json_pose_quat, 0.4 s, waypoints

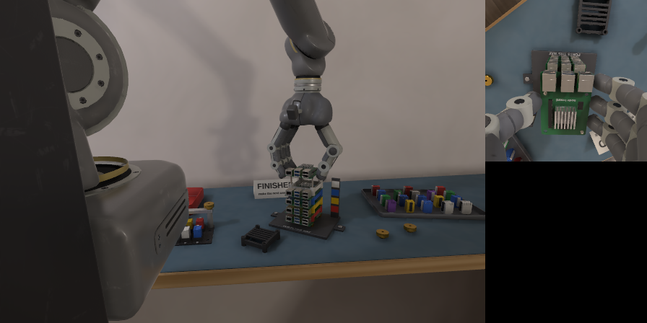R 429 -306 145, 1 4 -100, 51 86 4, 60, tips 0 -43 176, 30 41 178, 0 40 178, -30 40 178. Base. Camera -194 -197 310, 97 5 -23, 5 -100 -4
{"arm": {"position": [0.429, -0.306, 0.145], "rotation": [0.003, 0.262, 0.965, 0.019], "gripper": 0.060, "thumb": [0.000, -0.043, 0.176], "index": [0.030, 0.041, 0.178], "middle": [0.000, 0.040, 0.178], "ring": [-0.030, 0.040, 0.178]}, "base": [0.000, 0.000, 0.000]}

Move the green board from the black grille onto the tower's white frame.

{"arm": {"position": [0.429, -0.306, 0.142], "gripper": 0.045, "thumb": [0.000, -0.036, 0.174], "index": [0.030, 0.036, 0.177], "middle": [0.000, 0.036, 0.178], "ring": [-0.030, 0.036, 0.177]}}
